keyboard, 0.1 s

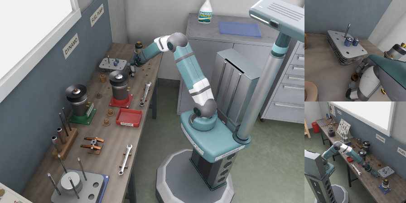R -143 990 1330, -23 97 -8, -34 0 94, 18, tips 17 24 106, 17 71 108, 6 44 75. Base. Camera 986, 1 68 73, 100 -1 0

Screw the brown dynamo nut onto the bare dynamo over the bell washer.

> x7 thumb 1 3 0 index 0 -3 0
